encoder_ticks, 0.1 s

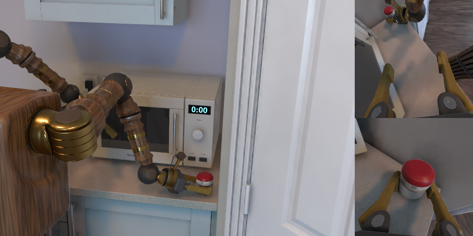R joints 102 -7 -19 109 50 57 -160, 463 -479 24, 50 -79 -35, -85 -53 0, 57. L joints 124 -6 30 86 -141 40 -114, 455 -107 153, -17 -70 -70, -97 25 -1, 100. Torso joints 484. Camera -713 -707 682, 91 25 -32, 28 -96 2
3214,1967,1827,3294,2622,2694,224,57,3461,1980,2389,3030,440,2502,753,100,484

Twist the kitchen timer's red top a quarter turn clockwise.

3210,1969,1826,3288,2626,2690,223,78,3461,1980,2389,3029,440,2503,753,100,484
